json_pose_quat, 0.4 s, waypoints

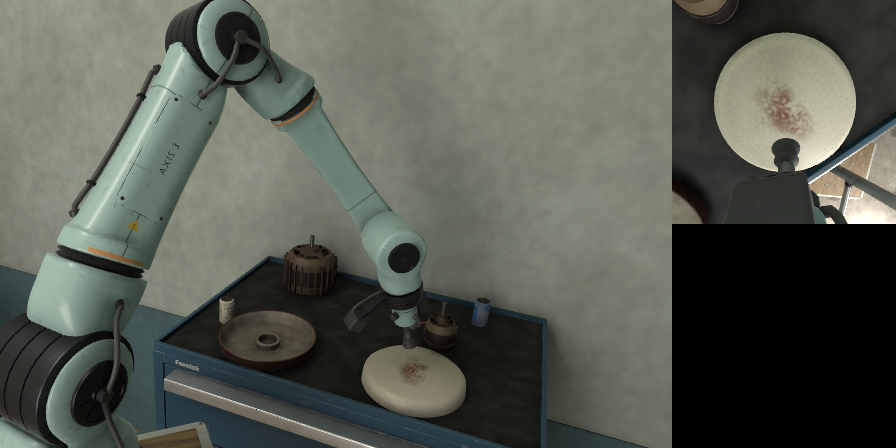R 351 -574 83, 5 -31 -95, -94 -33 5, 40. Camera -298 -99 567, 85 -42 -34, -41 -91 8
{"arm": {"position": [0.351, -0.574, 0.083], "rotation": [0.112, 0.809, -0.566, 0.112], "gripper": 0.040}}

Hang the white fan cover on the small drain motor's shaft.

{"arm": {"position": [0.354, -0.594, 0.029], "rotation": [0.049, 0.817, -0.572, 0.048], "gripper": 0.000}}
